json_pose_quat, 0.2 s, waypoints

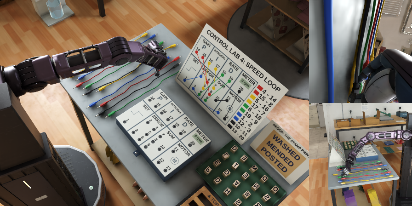R 260 -726 9, 42 -71 -57, 85 53 -3, 11, tips 11 23 104, 12 56 105, 5 37 62, -9 34 55, -18 33 50. Base. Camera -690 -292 1170, 49 -21 -85, -39 -92 1
{"arm": {"position": [0.260, -0.726, 0.009], "rotation": [0.397, 0.424, 0.779, -0.237], "gripper": 0.011, "thumb": [0.011, 0.023, 0.104], "index": [0.012, 0.056, 0.105], "middle": [0.005, 0.037, 0.062], "ring": [-0.009, 0.034, 0.055], "little": [-0.018, 0.033, 0.050]}, "base": [0.000, 0.000, 0.000]}

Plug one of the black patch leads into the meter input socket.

{"arm": {"rotation": [0.396, 0.424, 0.779, -0.236], "gripper": 0.009, "thumb": [0.014, 0.025, 0.104], "index": [0.013, 0.055, 0.105]}}
